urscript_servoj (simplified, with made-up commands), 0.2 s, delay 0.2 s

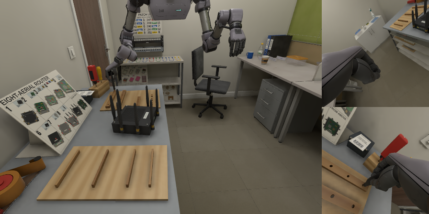R joints -36 19 117 -20 -90 107, 185 -452 976, 0 0 -100, -10 -99 0, 4, tips 15 38 124, 21 57 125, 5 57 125, -11 40 61, -27 37 56. L joints 8 12 127 19 -97 -3, 468 280 1167, 1 0 -100, -97 25 -1, 0, tips 14 -38 124, 21 -48 125, 5 -49 125, -11 -51 122, -29 -52 109. Torso joints 676. Base. Camera 1394 -258 1366, -88 11 -47, 14 99 -3
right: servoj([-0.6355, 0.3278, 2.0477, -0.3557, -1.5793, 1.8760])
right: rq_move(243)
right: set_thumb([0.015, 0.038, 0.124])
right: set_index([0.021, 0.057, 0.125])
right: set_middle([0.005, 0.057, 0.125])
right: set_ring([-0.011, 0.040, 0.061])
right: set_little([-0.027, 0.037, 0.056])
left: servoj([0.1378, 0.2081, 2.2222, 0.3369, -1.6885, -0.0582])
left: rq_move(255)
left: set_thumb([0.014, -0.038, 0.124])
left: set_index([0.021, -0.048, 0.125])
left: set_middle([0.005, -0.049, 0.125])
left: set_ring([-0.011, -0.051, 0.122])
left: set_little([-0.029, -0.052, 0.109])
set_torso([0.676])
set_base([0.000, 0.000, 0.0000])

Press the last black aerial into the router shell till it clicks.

right: servoj([-0.6460, 0.3484, 2.0926, -0.3388, -1.6168, 1.8755])
right: rq_move(255)
right: set_thumb([0.020, 0.071, 0.107])
right: set_index([0.019, 0.038, 0.116])
right: set_middle([0.005, 0.040, 0.116])
right: set_ring([-0.011, 0.041, 0.058])
right: set_little([-0.027, 0.038, 0.053])
left: set_thumb([0.015, -0.042, 0.123])
left: set_index([0.020, -0.051, 0.125])
left: set_middle([0.005, -0.049, 0.124])
left: set_ring([-0.012, -0.051, 0.122])
